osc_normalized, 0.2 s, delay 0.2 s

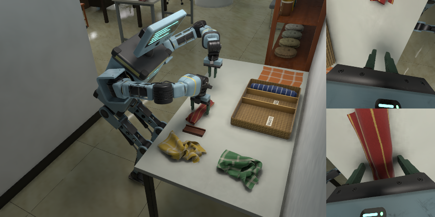R 492 -13 817, 0 0 -100, 99 -12 0, 92. L 477 242 923, 0 0 -100, -100 1 0, 25. Base. Camera 960 -1243 1825, -41 69 -60, 88 47 -7

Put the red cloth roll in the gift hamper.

[0.000, 0.000, 0.000, 0.000, 0.000, 0.000, -0.68, 0.000, 0.000, 0.000, 0.000, 0.000, 0.000, 0.55, 0.000, 0.000, 0.000]
